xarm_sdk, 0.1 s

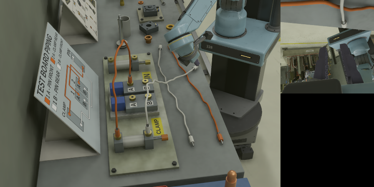R 586 60 93, -57 9 -82, -28 -96 9, 22. Base. Camera 1678 540 909, -64 -44 -63, -53 85 -5
arm.set_servo_cartesian([586.3, 60.4, 93.2, 173.7, 34.5, -19.6])
arm.set_gripper_position(255)
base.move(0.0, 0.0, 0.0)

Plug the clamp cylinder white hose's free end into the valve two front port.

arm.set_servo_cartesian([553.7, 44.0, 71.9, 177.1, 43.2, -10.6])
